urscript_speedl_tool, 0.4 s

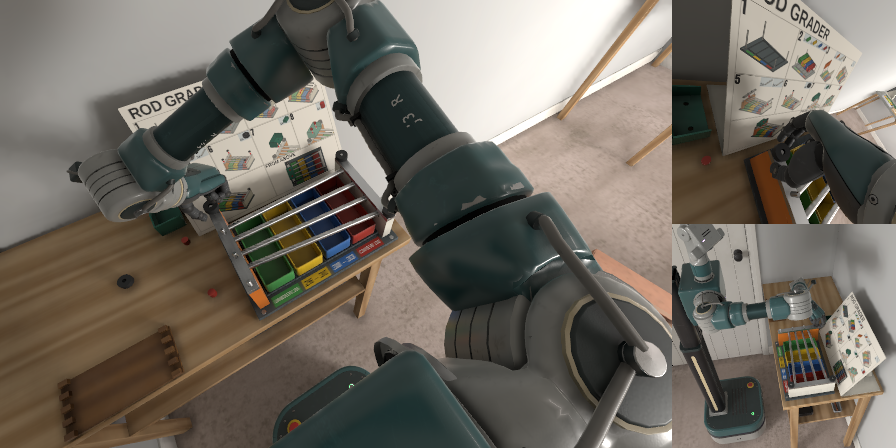R -256 492 341, 0 100 0, 27 0 96, 33, tips 16 23 124, 24 71 125, 6 71 126, -10 41 62, -22 39 58. Base. Head -32 59. Camera 626, 0 85 52, 100 0 0

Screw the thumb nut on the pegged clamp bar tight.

speedl(in_tool([-0.001, 0.001, 0.000, 0.01, -0.01, -2.08]), a=5)
rq_move(164)
set_thumb([-0.003, -0.003, 0.000])
set_index([0.000, 0.000, 0.000])
set_middle([0.000, 0.000, 0.000])
set_ring([0.000, 0.000, 0.005])
set_little([0.001, -0.001, 0.002])
set_base([0.000, 0.000, 0.000])
set_head([0.00, 0.00])
